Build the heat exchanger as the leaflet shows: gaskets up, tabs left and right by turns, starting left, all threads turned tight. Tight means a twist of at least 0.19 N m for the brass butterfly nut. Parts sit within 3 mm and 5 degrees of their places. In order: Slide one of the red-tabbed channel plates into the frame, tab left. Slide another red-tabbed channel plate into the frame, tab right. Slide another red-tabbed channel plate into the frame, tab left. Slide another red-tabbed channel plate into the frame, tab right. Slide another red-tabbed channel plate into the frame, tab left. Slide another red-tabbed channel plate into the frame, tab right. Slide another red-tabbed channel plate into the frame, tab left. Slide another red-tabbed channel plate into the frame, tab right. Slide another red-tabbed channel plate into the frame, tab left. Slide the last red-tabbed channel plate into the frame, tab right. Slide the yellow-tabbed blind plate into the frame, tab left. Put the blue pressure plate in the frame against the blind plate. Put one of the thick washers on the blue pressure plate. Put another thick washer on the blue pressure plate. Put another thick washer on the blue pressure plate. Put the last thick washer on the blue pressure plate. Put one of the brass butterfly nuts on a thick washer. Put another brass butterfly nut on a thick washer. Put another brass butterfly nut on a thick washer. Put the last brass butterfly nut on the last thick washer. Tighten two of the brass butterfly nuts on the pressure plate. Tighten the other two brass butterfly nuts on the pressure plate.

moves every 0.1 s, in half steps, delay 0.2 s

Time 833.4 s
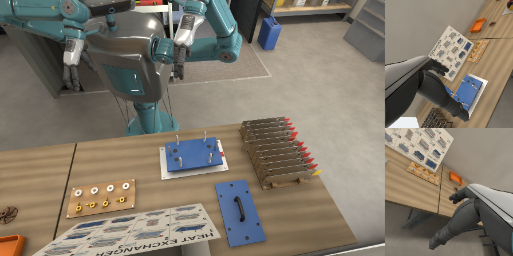C552 R399621402500600500475500403096t515488623i521606624m504606625e333579438 L494592386500600500525500597096t515512623i521394624m504394625e536603430

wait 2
R500502500
Re500496500 L500502500e503498503
Le505496506
hold
Re499490501 Le505494509
Re499486501 L500502497e508490512
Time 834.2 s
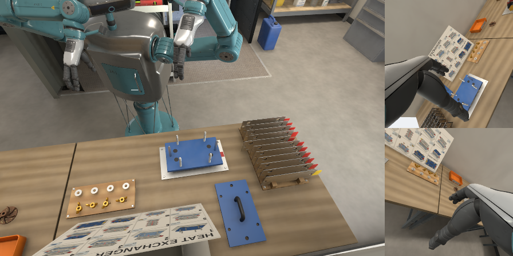C552 R399621402500600500475500403096t515488623i521606624m504606625e333578438 L494593386500600500525500597096t515512623i521394624m504394625e536603431

R500500500e499484501 Le511488514
Re499484501 Le510490513
Re500484503 Le511490514
Re500480503 Le511486517
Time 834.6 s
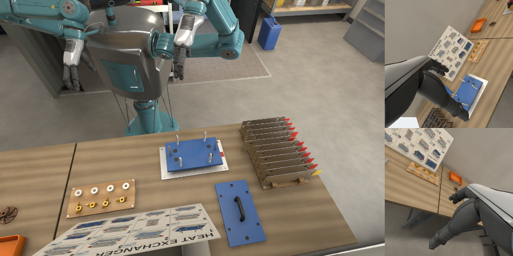C552 R400621402500600500475500403096t515488623i521606624m504606625e333574438 L494593386500600500525500597096t515512623i521394624m504394625e538600434

R500502500e500480503 Le511484517
Re501478501 Le511484517
Re501478501 Le512482519
Re501474501 Le512480522
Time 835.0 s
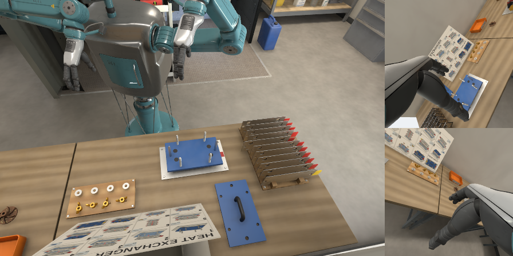C552 R399622402500600500475500403096t515488623i521606624m504606625e333570439 L494593386500600500525500597096t515512623i521394624m504394625e541597437

Re501474501 L500502500e512480522
Re504474502 Le511478523
Re504476502 Le511478523
Re503478500 Le508478520
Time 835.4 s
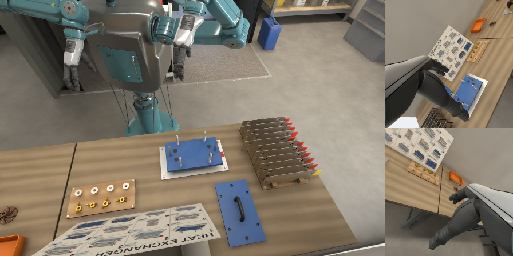C552 R399622402500600500475500403096t515488623i521606624m504606625e334566439 L494593386500600500525500597096t515512623i521394624m504394625e542594441

Re503478500 Le509478519
Re503476500 Le508478520
Re506476500 Le508476520
Re506478500 L500500500e508476520
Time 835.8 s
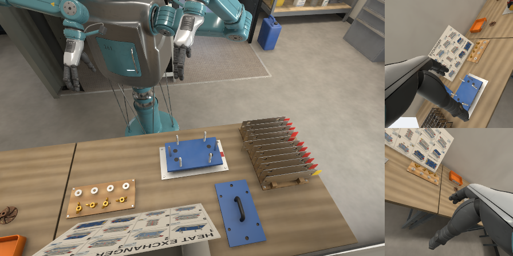C552 R399622402500600500475500403096t515488623i521606624m504606625e334561439 L494593386500600500525499597096t515512623i521394624m504394625e544589445

Re504478499 Le507474519
Re504478499 Le507474519
Re506478500 Le507472519
Re507478499 Le507472519
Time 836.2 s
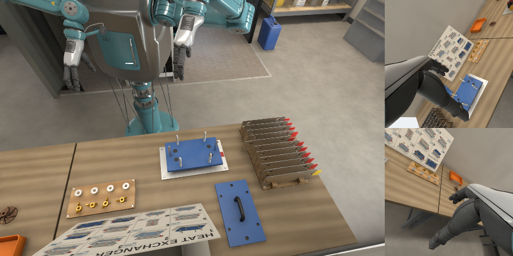C552 R399622402500600500475500403096t515488623i521606624m504606625e336555439 L494593386500600500525499597096t515512623i521394624m504394625e546582451

Re507478499 Le507472519
Re507480499 Le505472517
R500498500e506482497 Le504474516
Re506482497 L500498500e504472516
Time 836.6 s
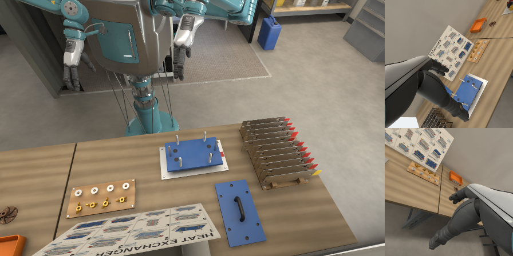C552 R399622402500600500475500403096t515488623i521606624m504606625e337550439 L494593386500600500525500597096t515512623i521394624m504394625e548576455

Re507478499 Le504468516
Re507480499 Le504468516
Re507482499 Le504470516
Re506484497 Le502474511
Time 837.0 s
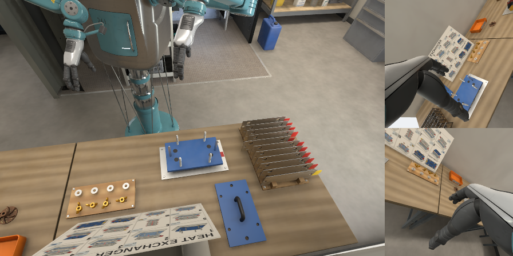C552 R399621402500600500475500403096t515488623i521606624m504606625e338547438 L494593386500600500525500597096t515512623i521394624m504394625e548571457

Re504488499 Le503478509
Re504490499 Le501480507
R500498500e503492500 Le501484507
Re503492500 L500496500e501484504
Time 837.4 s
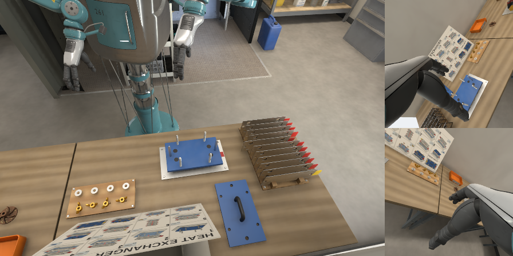C552 R399622402500600500475500403096t515488623i521606624m504606625e340543438 L494593386500600500525499597096t515512623i521394624m504394625e549565460

Re503494500 Le501488504
Re503494500 Le500490503
Re501496499 Le500494503
hold
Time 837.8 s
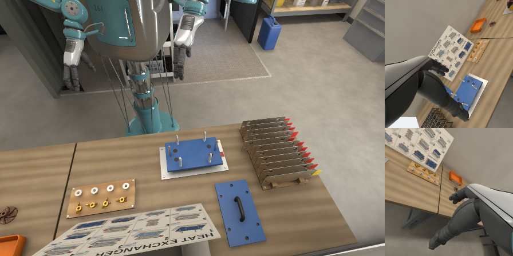C552 R399621402500600500475500403096t515488623i521606624m504606625e340542438 L494593386500600500525500597096t515512623i521394624m504394625e549562461

hold
hold
hold
hold
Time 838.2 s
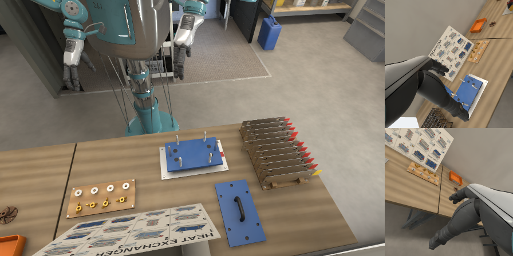C552 R400621402500600500475500403096t515488623i521606624m504606625e341542438 L494593386500600500525500597096t515512623i521394624m504394625e549562461

B501505503
B503513509
B506523516
B508533522
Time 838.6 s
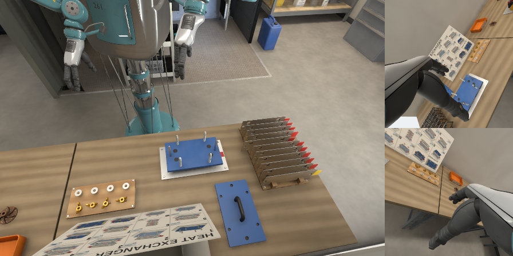C552 R402621401500600500476500403096t515488623i521606624m504606625e343542436 L497592386501600500524500597096t515512623i521394624m504394625e552562461

R504500499 B510542528
B511550533
B512556536
B513560539
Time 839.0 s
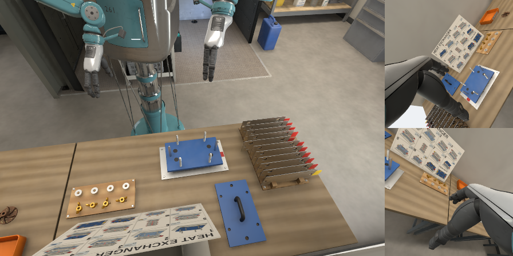C552 R427621391500600500484500401096t515488623i521606624m504606625e366542421 L523592384500600500516500599096t515512623i521394624m504394625e571562464

B513563542
B514564543
B514564543
B513562542
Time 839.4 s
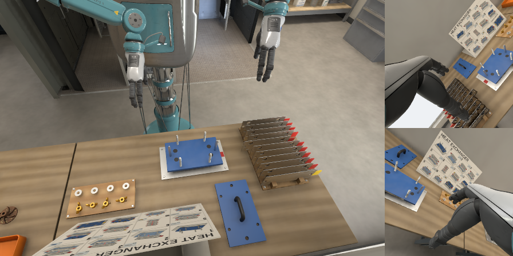C552 R468621381500600500497500400096t515488623i521606624m504606625e402541403 L564593386500600500503500600096t515512623i521394624m504394625e601562472

B512559539
B512554536
B511547532
B509539527
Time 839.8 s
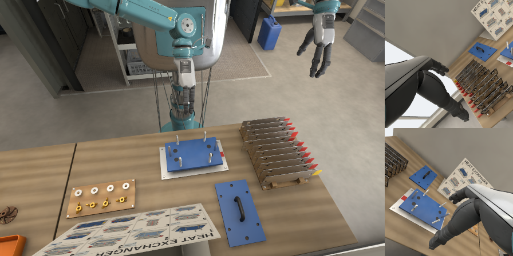C552 R503621377500600500508500400096t515488623i521606624m504606625e431541393 L598593393500600500492500600096t515512623i521394624m504394625e622562480

B507531520
B505522514
B503512508
hold
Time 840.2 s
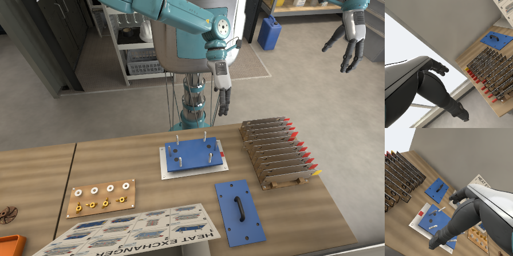C552 R527621376500600500516500401096t515488623i521606624m504606625e457541386 L621593399500600500485500599096t515512623i521394624m504394625e640562489

hold
hold
hold
hold
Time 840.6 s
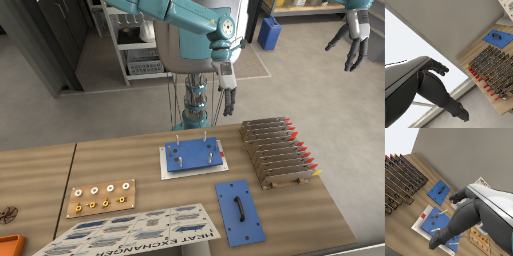C552 R529621376500600500516500401096t515488623i521606624m504606625e461541385 L622592400500600500484500599096t515512623i521394624m504394625e642562490

hold
hold
hold
hold
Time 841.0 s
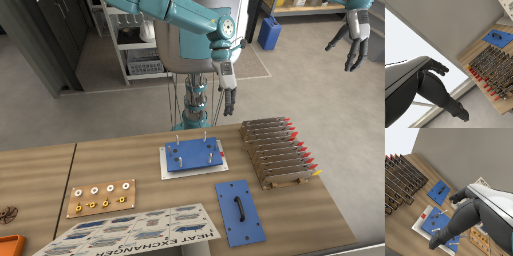C552 R529621376500600500517500401096t515488623i521606624m504606625e461541385 L623592400500600500484500599096t515512623i521394624m504394625e643562491

Ri501500500m501500500
Ri502500500
Ri502500500m502500500
hold
hold
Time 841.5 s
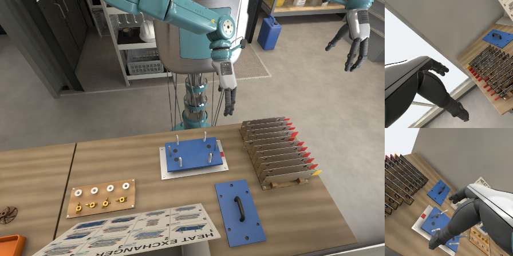C552 R529621376500600500517500401096t515488623i523605624m506606625e461541385 L623592400500600500484500599096t515512623i521394624m504394625e643562491

hold
hold
hold
hold
Li501500500m501500500
Li502500500
Li502500500m502500500
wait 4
R496502498500498500500t500502501i500495501m500498500 L496506498t500498501i500505501m500502500
R492502497t500504501i500492501m500495500 L492516497497500500500t500493501i500511501m500508500
R482504495500494500500t500505501 L483530494496500498500t500488501i501514501m500512500
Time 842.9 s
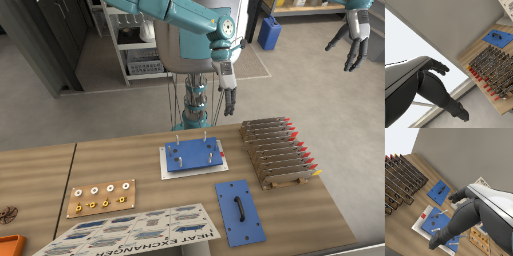C552 R530621376500600500517500401096t515488623i523605624m506606625e461541385 L623593400500600500484500599096t515512623i523395624m506394625e643562490

R478506494500492500500t500506501m500495500 L479540492494500500500t500487501i501512500m500512500
R473508492500490500500t500503501m500499500e462510495 L475546488493500498500i500511500m500512500
R473508492500490500500t500511503i500495501m500495501e458524493 L476550484492500500500i500511500m500512500
R472508491500490500500t500502500i501500500m500498500e453520494 L478554480492500500500t500497498i500511500m500512500
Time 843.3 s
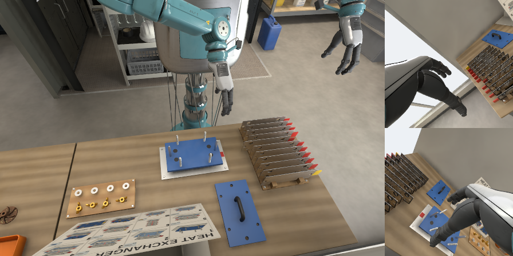C552 R526622375500600500521500402090t515494624i523597625m506600625e455542384 L619599398501600497484503599075t515498627i524411626m506407625e643562491

R472506491500490500500t500504501i500497501m500496500 L482556478493500498500t500492499i500512500m500512500
R471508492500490500500t500511501i500494501m500493500 L478556480493500498500t500490500i500512500m500512500
R472508494500490500500t500496499i500502500m501500500 L477558481492500500500t500489500i500513500m500512500
R472508494500492500500t500500499i500500499m500498500 L472560485492500500500t500489500i500511500m500512500
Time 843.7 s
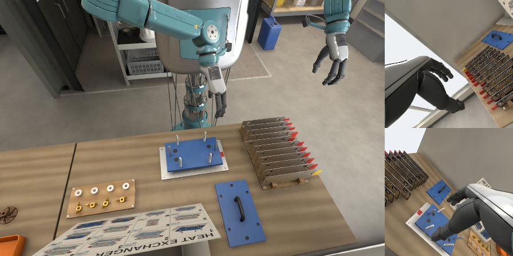C552 R520624373500600500529500404081t515500626i524595626m506597626e446545383 L615611394502600492484508598053t515492624i524426626m506423625e643560486

R472508491500492500500t500492498i500505499m500504500 L469560488493500498500t500489500m500511500
R472508491500490500500e482502501 L466558491493500498500t500489500m500505500e501500455
R471508492500490500500 L465558495493500498500t500489500m500503500e497510456
R471506492501490499500 L460556502492500500500t500498499i500502499m500502499e496518457
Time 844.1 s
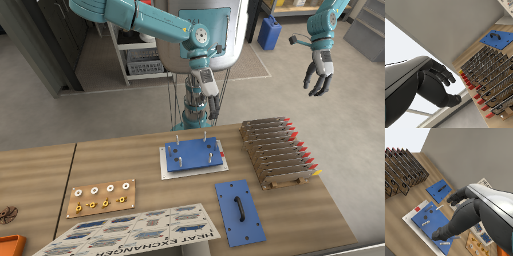C552 R514626371500600500535500406082t515499625i524596626m506596626e439545384 L609624390503599486484514598026t515478625i524438626m506437626e644558477

R472506491500490500500 L456552506492500500500t501491497i499506498m500507498
R473508492500490500500 L454548510492500500500t500496500i500501500m500501500
R473508492500490500500 L454544513493500498500t500494499i500502499m500501499
R473508492500490500500 L454540516493500498500t501487496i499505498m500505497
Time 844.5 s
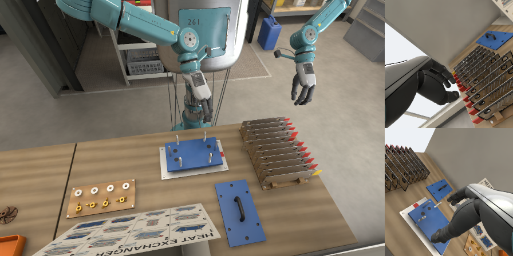C552 R508627370500600500542500409086t515497625i524597626m506598626e431545385 L600635390503598481484519597012t516469623i523442624m506442624e643563468

R475506494500492500500 L457536519494500500500t499500501i500497501m500498501
R480504494500494500500 L464538517494500500500t500499500i500499500m500500501
R487504495500496500500 L473546512t499506502i501495501m500495502
L484554507497500500500
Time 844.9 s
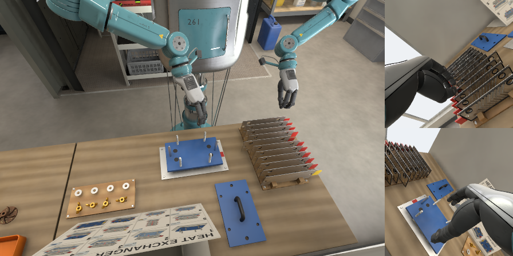C552 R502629368500600500548500412086t515497625i524597626m506598626e425546387 L590644394504597476484524596006t516463623i523442625m506442624e641569460

L494556503t499503501i500498501
R500500500 L499544501t500502501
L500528500
L501514501
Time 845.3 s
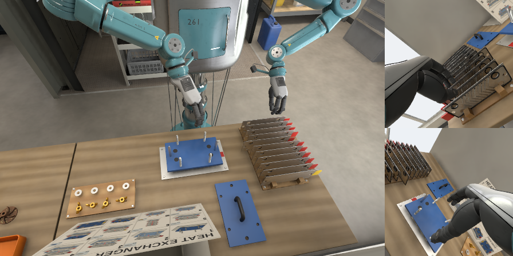C552 R501629368500600500549500413086t515497625i524597626m506598626e424546387 L587655395504597474484526595013t515467624i524439625m506439625e638575455

hold
hold
hold
Le502508511
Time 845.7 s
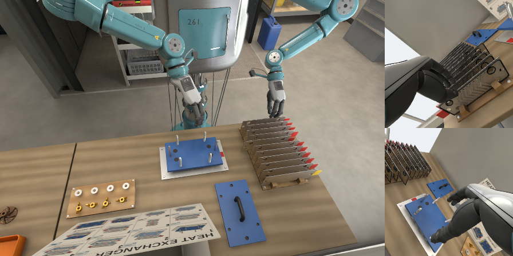C552 R501629368500600500549500413086t515497625i524597626m506598626e424546387 L587658395504597474484526595014t515468624i523439625m506439625e637576455

L500500497e502520526
Le502526534
Le500526535
Le500526535
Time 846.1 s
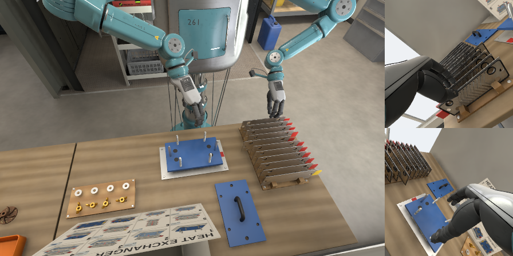C552 R501629368500600500549500413086t515497625i524597626m506598626e424546387 L587658395504597474484526595014t515468624i523439625m506439625e638580459

Le499526534
Le498524532
Le496524531
Le493524531
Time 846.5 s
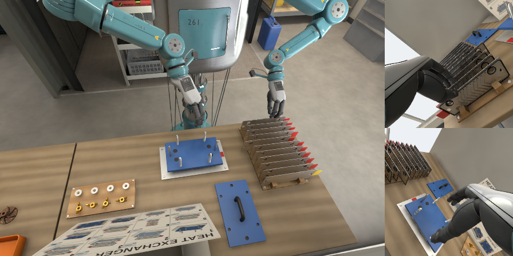C552 R501629368500600500549500413086t515497625i524597626m506598626e424546387 L587658395504597475484526595014t515468624i523439625m506439625e637585466

Le493526531
Le491526531
Le489528532
Le488528534
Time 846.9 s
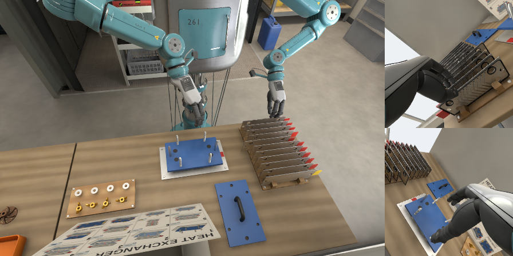C552 R501629368500600500549500413086t515497625i524597626m506598626e424546387 L587658395504597475484526595014t515468624i523439625m506439625e636589471

Le485530534
Le481532535
Le478534538
Le475536537
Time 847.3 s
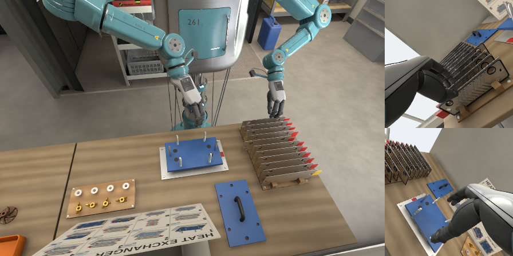C552 R501629368500600500549500413086t515497625i524597626m506598626e424546387 L587658395504597475484526595014t515468624i523439625m506439625e634595478

Le469538537
Le475528529
hold
L500500500
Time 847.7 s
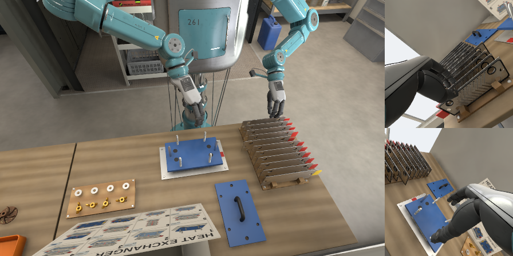C552 R501629368500600500549500413086t515497625i524597626m506598626e424546387 L587658395504597475484526595014t515468624i523439625m506439625e627604487

hold
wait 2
Re487524501
Re472554505
Re471572508
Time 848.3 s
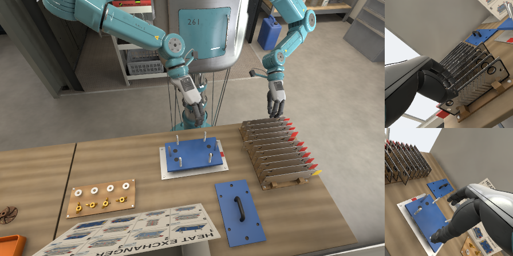C552 R501629368500600500549500413086t515497625i524597626m506598626e423548387 L587658395504597474484526595014t515468624i523439625m506439625e627604487

Re470576512
Re477576513
R500500500e483574516
Re487574518
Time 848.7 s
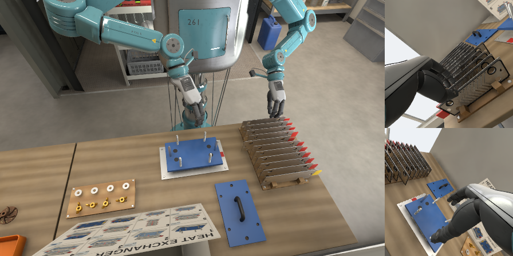C552 R501629368500600500549500413086t515497625i524597626m506598626e418559389 L587658395504597474484526595014t515468624i523439625m506439625e627604487

Re491572520
Re497572523
Re501572524
Re506572527
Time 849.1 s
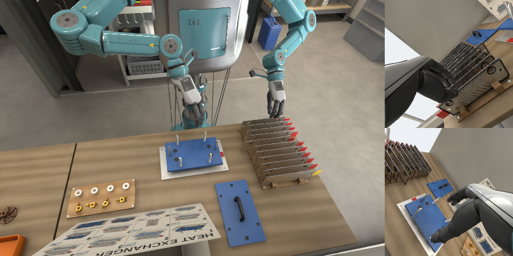C552 R501629368500600500549500413086t515497625i524597626m506598626e415579394 L587658395504597474484526595014t515468624i523439625m506439625e627604487

Re510570529
Re516570532
Re522570532
Re527568535
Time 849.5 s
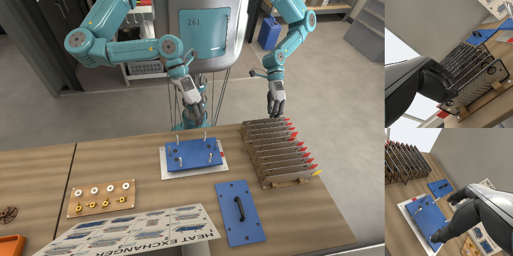C552 R501629368500600500549500413086t515497625i524597626m506598626e417594400 L587658395504597474484526595014t515468624i523439625m506439625e627604487

Re523550528
hold
hold
hold
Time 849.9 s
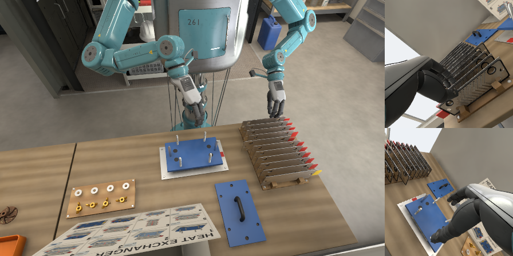C552 R501629368500600500549500413086t515497625i524597626m506598626e421604405 L587658395504597474484526595014t515468624i523439625m506439625e627604487

L500508500
L500516503
L500524506501500499500
L500530506
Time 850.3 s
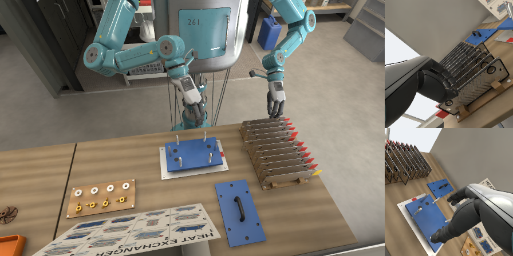C552 R501629368500600500549500413086t515497625i524597626m506598626e421604405 L587659395504597474484526595014t515468624i523439625m506439625e626605488

L500528506504502499500
L500522503508500500500t500497500i500502500m500502500
L503512497516500502500t500495500i500505500m500505500
L502504493521500505500t500495500
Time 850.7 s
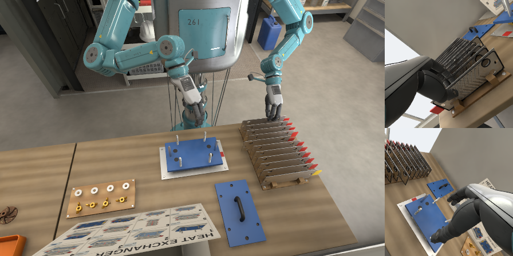C552 R501629368500600500549500413086t515497625i524597626m506598626e421604405 L587664396505597477485524596014t515467624i523439625m506439625e625606488

L500498494517500503500t500495500i500499500m500505500
L500498497510500502500t500495500i500498500m501500500
L500498500506500500500t500495500m500499500
Lt500499499i500502499m500502499
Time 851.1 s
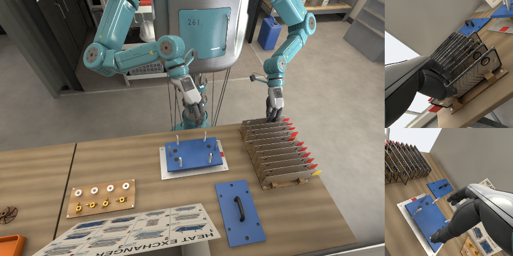C552 R501629368500600500549500413086t515497625i524597626m506598626e421604405 L588665395502599488484512598004t515461624i524442626m506443626e626606483

Lt500495498i499505499m499506498
L500500500t501488495i499508498m499509497
Lt502484493i499508497m499510495
hold
Li499507498
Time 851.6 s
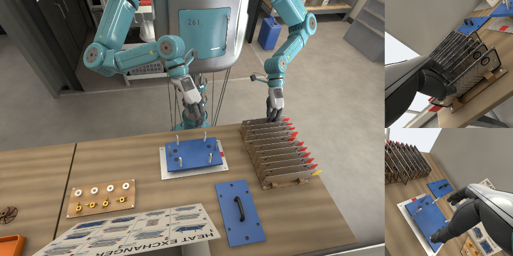C552 R501629368500600500549500413086t515497625i524597626m506598626e421604405 L588665396502599490484510598000t516457623i524444625m506444625e626606482

R501500501499500499500 L500490500501500501500i498507498
R506498503496500498500 L500478500506500500500
R510496507490498498500 L500458497510500502500t501485494
R514494509486498497500 L500438497514500503500
R517494509485498495500 L497414494514500503500
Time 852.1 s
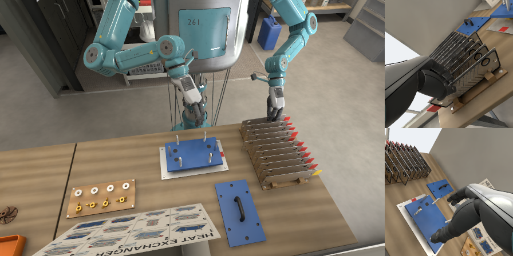C552 R502629368501600498549497413086t515497625i524597626m506598626e421604406 L588662396502600493484507598000t515458623i523444625m506445625e628604480

R518494510483498494500 L490402487513498505500
R518492510483498494500 L477412461519494512500
R518494510483498494500 L461432435528492521500
R520496509483498494500 L443452411537488528500
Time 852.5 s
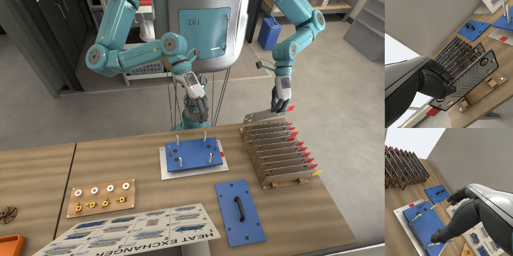C552 R505628369504599487550487414086t515497625i524597626m506598626e422606407 L587647394499600501483499599000t515458623i523444625m506445624e630600475

R522494506480498494500 L432468396543488534500i499508496m500507497
R537494501476498492500 L427474390544488535500
R555496492472498491500 L428476392544486535500
R574496482468496489500 L436478403540488531500
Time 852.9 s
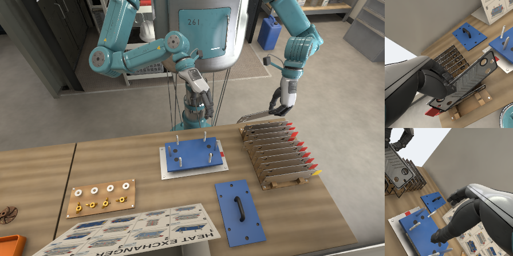C552 R510626371510596472550471418086t515497625i524597626m506598626e425610410 L573635375476592529479465591000t515458623i523444625m506445625e613604439

R586498474465496489500 L444482415536488527500
R591500472462496489500 L455488432528490521500
R596502467461496488500e568516505 L467492451519492515500e449448446
R581502473466496488500e557510502 L485496473511494509500e475464471
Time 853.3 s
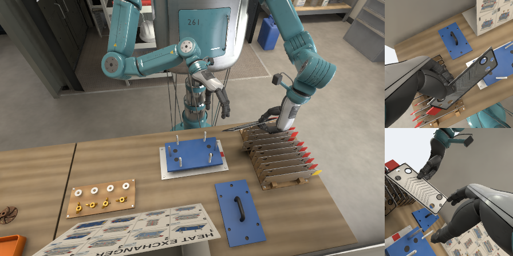C552 R524625366516587454549452427086t515497625i524597626m506598626e434614411 L560630358456575550483438577000t516458623i523444625m507445625e598597421

R557500482475496491500 L498500489
R531500490487498495500
hold
R501500499499500499500
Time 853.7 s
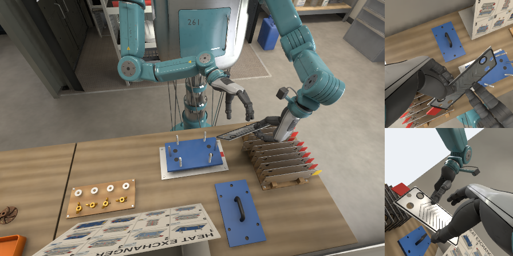C552 R542625360524571434546432443086t515497625i524597626m506598626e447617412 L555629351448565555485430569000t516458623i523444625m507445625e591589413

hold
hold
hold
hold
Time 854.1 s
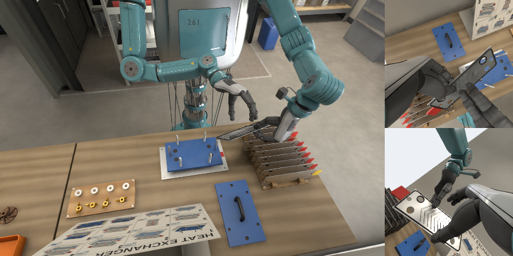C552 R543625360525570434546431444086t515497625i524597626m506598626e447618412 L555629351448566555485430570000t516458623i523444625m507445625e591589413

hold
R500504494501500501500
R503510489 Lt500486494
R506518480503500503500
